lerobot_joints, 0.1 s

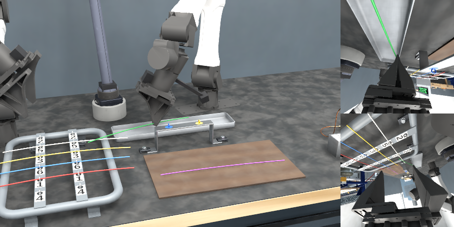R joints -6 -35 126 82 51 -73, 198 -241 993, 16 61 -78, -94 34 7, 75. L joints 48 -11 134 39 65 -50, 200 78 895, -13 -50 -85, 97 -22 -1, 0. Camera 1214 -282 1377, -86 34 -39, 37 93 -2
{"right_j1.pos": -6.3, "right_j2.pos": -34.7, "right_j3.pos": 126.0, "right_j4.pos": 81.9, "right_j5.pos": 51.3, "right_j6.pos": -72.9, "right_grip.pos": 100, "left_j1.pos": 48.3, "left_j2.pos": -11.1, "left_j3.pos": 133.6, "left_j4.pos": 38.7, "left_j5.pos": 64.5, "left_j6.pos": -50.0, "left_grip.pos": 0}

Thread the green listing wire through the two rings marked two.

{"right_j1.pos": -6.3, "right_j2.pos": -34.7, "right_j3.pos": 126.0, "right_j4.pos": 81.9, "right_j5.pos": 51.3, "right_j6.pos": -72.9, "right_grip.pos": 100, "left_j1.pos": 48.9, "left_j2.pos": -10.5, "left_j3.pos": 133.0, "left_j4.pos": 39.4, "left_j5.pos": 64.1, "left_j6.pos": -51.9, "left_grip.pos": 0}
